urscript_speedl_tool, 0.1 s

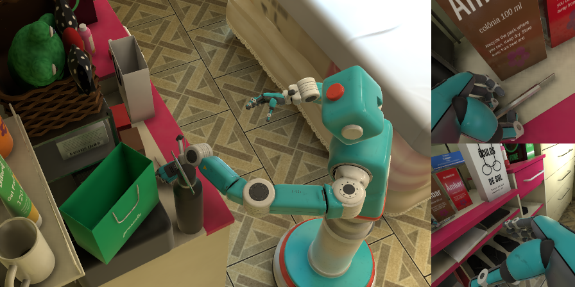R 143 1284 946, -60 36 -71, -75 3 66, 63, tips 10 -8 81, 14 69 82, 3 70 83, -8 70 80, -19 69 68. L -133 1336 767, -21 91 35, 86 0 52, 12, tips 11 -16 72, 11 -46 72, 4 -29 49, -6 -27 44, -14 -26 39. Camera 2095, 1 84 54, 100 -1 0

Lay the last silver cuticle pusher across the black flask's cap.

speedl(in_tool([0.000, 0.000, 0.000, 0.00, 0.00, 0.00]), a=5) # right
rq_move(0) # right
set_thumb([0.000, 0.000, 0.000]) # right
set_index([0.000, 0.000, 0.000]) # right
set_middle([0.000, 0.000, 0.000]) # right
set_ring([0.000, 0.000, 0.000]) # right
set_little([0.000, 0.000, 0.000]) # right
speedl(in_tool([0.003, 0.000, 0.019, 0.00, 0.00, 0.00]), a=5) # left
rq_move(207) # left
set_thumb([0.000, 0.000, 0.000]) # left
set_index([0.000, 0.000, 0.000]) # left
set_middle([0.000, 0.000, 0.000]) # left
set_ring([0.000, 0.000, 0.000]) # left
set_little([0.000, 0.000, 0.000]) # left
